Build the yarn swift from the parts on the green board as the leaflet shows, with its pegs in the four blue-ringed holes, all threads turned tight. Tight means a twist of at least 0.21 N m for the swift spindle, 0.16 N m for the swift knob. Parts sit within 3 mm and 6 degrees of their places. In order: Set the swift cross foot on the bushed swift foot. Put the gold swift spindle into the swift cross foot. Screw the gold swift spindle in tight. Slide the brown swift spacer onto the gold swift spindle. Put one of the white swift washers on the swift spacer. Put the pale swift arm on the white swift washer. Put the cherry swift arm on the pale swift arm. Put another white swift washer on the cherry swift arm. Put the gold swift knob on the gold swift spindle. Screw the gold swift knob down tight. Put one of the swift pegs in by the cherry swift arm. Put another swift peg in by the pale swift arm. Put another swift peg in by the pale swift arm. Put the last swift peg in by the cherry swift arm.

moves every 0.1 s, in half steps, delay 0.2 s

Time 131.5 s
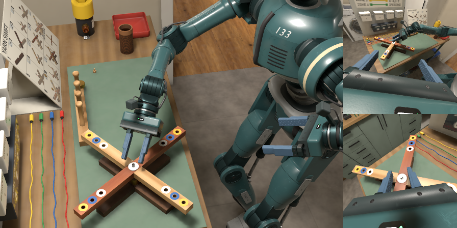C543 R471778491475558423405500531039e499755606 L560727469416539538545511589110e659755469

B530514501
B539519501
R498504496 B540519501
B533515500
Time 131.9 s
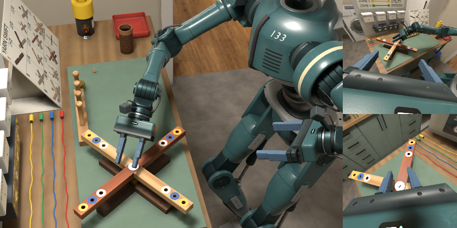C543 R465778484475558422405500530039e494755601 L554727463416539537545512589110e655755464

B519509500
hold
hold
hold
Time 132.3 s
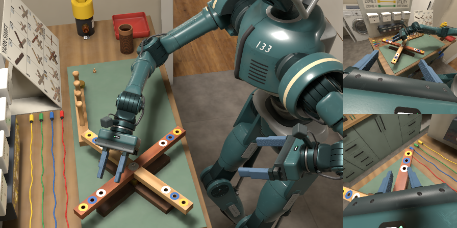C543 R456779474476558423405500530039e484755590 L544727452416539538545511589110e644755453

hold
hold
hold
R500496502
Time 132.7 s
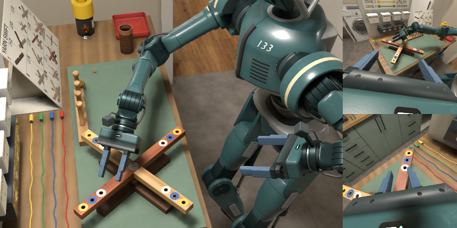C543 R457778475475558423405500530039e484755590 L545727453416539537545511589110e645755453

R499478506502500500500
R494458517504498500508
R483458550510494501500
R473472584518490500500
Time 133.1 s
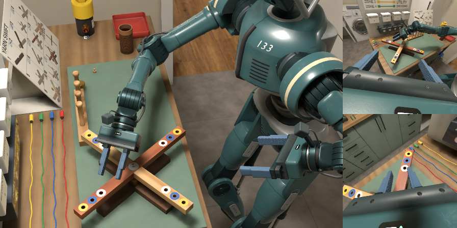C543 R457775475476559423405500530039e483755590 L545727453416539537545511589110e645755453

R466488606524488499500
R466498610526488497500
R464504613526488497500
R464504613526488499500
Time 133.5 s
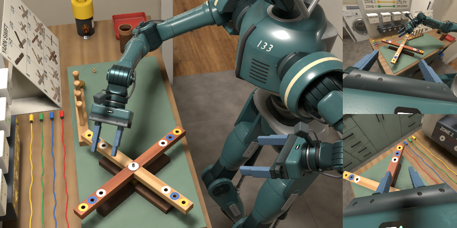C543 R451770493481569430403496523047e479748601 L545727453416539537545511589110e645755453

R464504613526488499500
R466504610526488499500
R462504613526488499500
R462504613526488497500
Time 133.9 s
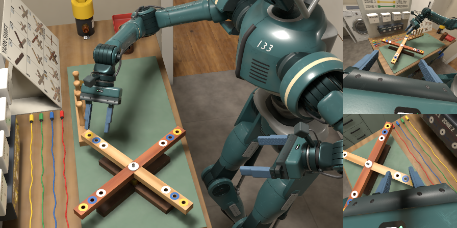C543 R444771517487581442401494514047e477743615 L546727453416539537545511589110e645755453

R463504615526488497500
R465502615526488499500
R464502613526488499500
R464502613526488499500
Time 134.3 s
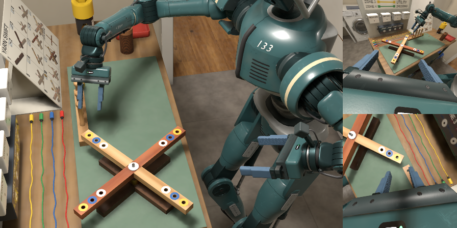C543 R436771541493590457400494504047e477737626 L545727453416539537545511589110e645755453

R462502611526488499500
R464502611526488499500
R462500613524488499500
R464502613524488499500
